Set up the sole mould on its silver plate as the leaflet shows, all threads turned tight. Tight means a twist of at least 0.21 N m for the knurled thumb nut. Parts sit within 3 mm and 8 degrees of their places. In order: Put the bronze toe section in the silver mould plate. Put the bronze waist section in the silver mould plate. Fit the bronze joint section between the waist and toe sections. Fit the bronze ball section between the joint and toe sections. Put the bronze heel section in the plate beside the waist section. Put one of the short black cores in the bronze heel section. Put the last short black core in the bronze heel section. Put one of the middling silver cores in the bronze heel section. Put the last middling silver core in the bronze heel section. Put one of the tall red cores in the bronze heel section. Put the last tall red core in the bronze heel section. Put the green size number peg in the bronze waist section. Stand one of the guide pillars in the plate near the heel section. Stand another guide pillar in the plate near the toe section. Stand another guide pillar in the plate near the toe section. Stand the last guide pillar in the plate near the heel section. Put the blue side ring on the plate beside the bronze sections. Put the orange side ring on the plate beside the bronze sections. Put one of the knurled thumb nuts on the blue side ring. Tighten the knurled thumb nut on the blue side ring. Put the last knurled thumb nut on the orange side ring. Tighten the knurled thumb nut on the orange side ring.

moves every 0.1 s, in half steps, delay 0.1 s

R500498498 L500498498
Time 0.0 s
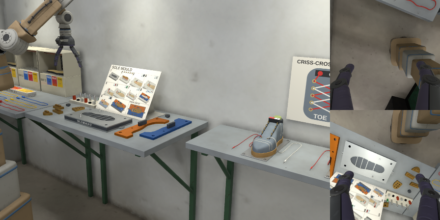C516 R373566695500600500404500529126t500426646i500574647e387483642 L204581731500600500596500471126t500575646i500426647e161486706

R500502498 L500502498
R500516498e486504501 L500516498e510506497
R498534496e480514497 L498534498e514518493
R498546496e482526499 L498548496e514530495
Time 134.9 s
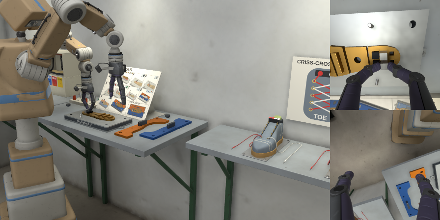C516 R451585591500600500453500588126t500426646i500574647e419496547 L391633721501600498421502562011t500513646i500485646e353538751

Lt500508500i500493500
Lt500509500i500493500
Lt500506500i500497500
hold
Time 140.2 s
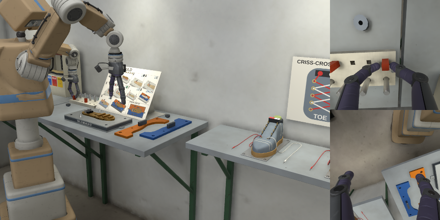C516 R451585591500600500453500588126t500426646i500574647e419496547 L347637810500600500421500562018t500517646i500483646e320548765

hold
Lt500501500i500502500
Lt500494497i500509496
Lt500487495i500518492
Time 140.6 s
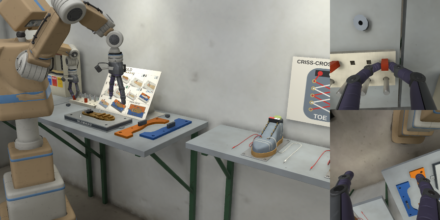C516 R451585591500600500453500588126t500426646i500574647e419496547 L347637810500600500421500561013t500515646i500485647e320548766

Lt500482492i500524488
L498494496
L498480496i500524488
L501466492498502500500
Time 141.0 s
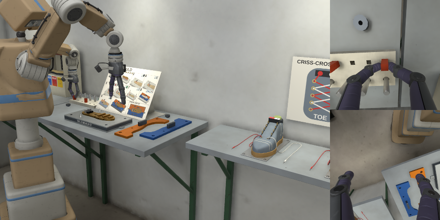C516 R451585591500600500453500588126t500426646i500574647e419496547 L346637810500600500421500562009t500513645i500487646e320547766

L512462467498514500500
L522468438500528500500
L527474422500536500500
L529480418500538500500
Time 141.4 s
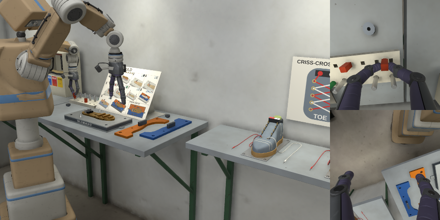C516 R451585591500600500453500588126t500426646i500574647e419496547 L350631802500600500430500571009t500513645i500487646e313542766

L531486418500540500500
L531488420498538500500
L531488418498538500500
L529486420498538500500
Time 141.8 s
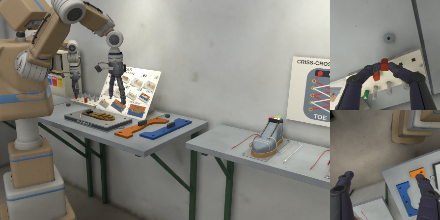C516 R451585591500600500453500588126t500426646i500574647e419496547 L356628788500600501450499586009t500513645i500487646e310541766

L529488420498538500500
L529490420498538500500
L529490420498538500500e530484496
L529490420498538500500e538480493
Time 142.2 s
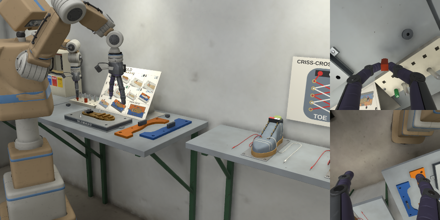C516 R451585591500600500453500588126t500426646i500574647e419496547 L363626770500600500478499598009t500513645i500487646e314539765

L531490420498538500500e542482493
L529492420498538500500e547488491
L531492420498538500500e551486489
L529494420498538500500
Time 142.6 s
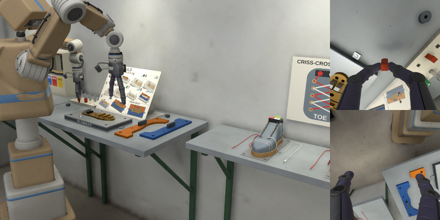C516 R451585591500600500453500588126t500426646i500574647e419495547 L369625756500600500502500600009t500513645i500487646e320536764

L529494422498538500500
L529494422498536498500
L529494422500536498500
L531496422500538500500
